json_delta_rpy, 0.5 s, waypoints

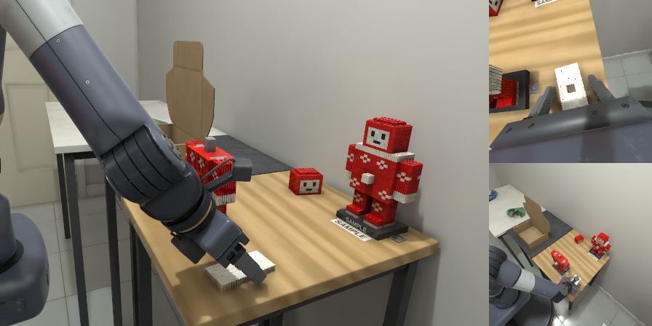R 404 -302 20, 64 2 -77, 3 -100 0, 70. Base. Camera 132 -676 321, 55 78 -30, 82 -56 6

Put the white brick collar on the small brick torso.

{"arm": {"position": {"x": 1.8, "y": -0.2, "z": -4.5}, "rotation": {"roll": 0.0, "pitch": -0.1, "yaw": -0.1}, "grip": 0.27}, "base": {"forward": -0.1, "left": 0.0, "turn_left": 0.0}}
